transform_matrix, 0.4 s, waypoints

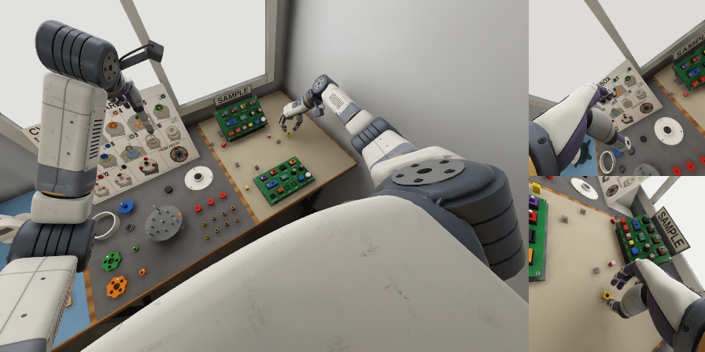R 585 -470 48, 0 1 -100, 62 79 1, 27, tips 15 26 124, 24 68 126, 6 67 125, -10 40 66, -21 39 59. L 610 17 335, 0 0 -100, -100 0 0, 96, tips 15 12 123, 21 -106 124, 4 -106 125, -13 -107 122, -28 -104 102. Base. Camera 109 -36 689, 44 -27 -86, -53 -85 0
right matrix: -0.788 0.616 0.000 0.585 0.616 0.788 0.007 -0.470 0.005 0.006 -1.000 0.048; gripper: 0.027; thumb: 0.015 0.026 0.124; index: 0.024 0.068 0.126; middle: 0.006 0.067 0.125; ring: -0.010 0.040 0.066; little: -0.021 0.039 0.059
left matrix: 0.000 -1.000 -0.001 0.610 -1.000 0.000 0.001 0.017 -0.001 0.001 -1.000 0.335; gripper: 0.096; thumb: 0.015 0.012 0.123; index: 0.021 -0.106 0.124; middle: 0.004 -0.106 0.125; ring: -0.013 -0.107 0.122; little: -0.028 -0.104 0.102
base: 0.000 0.000 0.000

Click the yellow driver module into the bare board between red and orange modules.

right matrix: -0.789 0.615 0.001 0.586 0.615 0.789 -0.003 -0.472 -0.003 -0.002 -1.000 0.045; thumb: 0.015 0.027 0.124; index: 0.025 0.067 0.126; little: -0.021 0.039 0.058
left matrix: 0.000 -1.000 0.000 0.609 -1.000 0.000 0.000 0.017 0.000 0.000 -1.000 0.336
